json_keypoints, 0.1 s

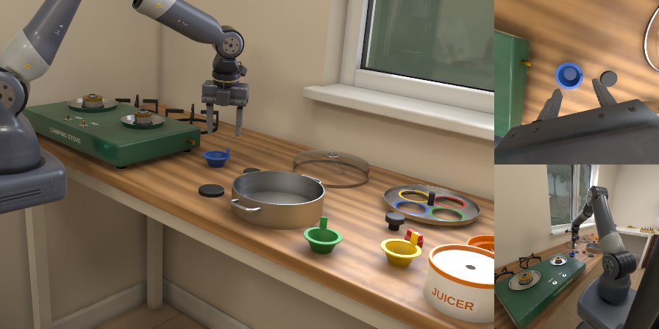R 533 -207 953, 5 6 -100, 64 -76 -1, 61. Base. Camera -388 -1279 1350, 65 69 -33, 74 -67 5
{"arm": {"points": [526.5, -214.3, 1072.9, 506.9, -176.7, 953.6, 558.9, -238.3, 952.9]}, "base": [0.0, 0.0, 0.000]}

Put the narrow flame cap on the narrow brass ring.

{"arm": {"points": [544.7, -255.8, 1055.5, 523.0, -220.7, 935.9, 572.7, -284.1, 935.4]}}
